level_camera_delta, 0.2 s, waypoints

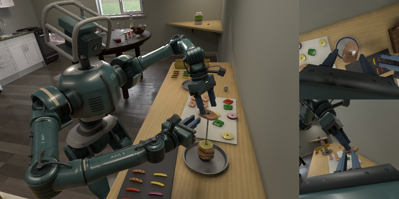R 128 422 563, 72 3 69, 69 1 -72, 14. L 196 421 636, 24 94 -25, -73 0 -68, 66. Base. Camera 704, -4 50 87, 100 9 0

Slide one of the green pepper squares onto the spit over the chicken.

R510499510 L501496539500500500500 B500500500
